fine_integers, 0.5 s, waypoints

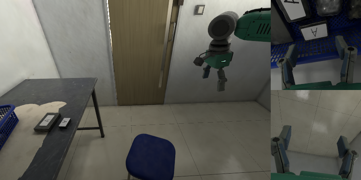R 508 -425 247, -2 -18 -98, 99 -13 0, 92. L 556 682 90, -1 17 -99, -100 -8 0, 77. Base. Head -12 33. Camera 131 -17 506, 82 -17 -55, -21 -98 0
50842,-42513,24673,22641,19917,-2026,9199,55593,68187,8977,-22171,20444,1892,7686,0,0,0,-2080,5759

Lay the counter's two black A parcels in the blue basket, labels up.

50851,-42543,24664,22643,19918,-2001,9201,53251,66412,19495,-22191,20459,1930,7684,-4,-7,-5,-2078,5759
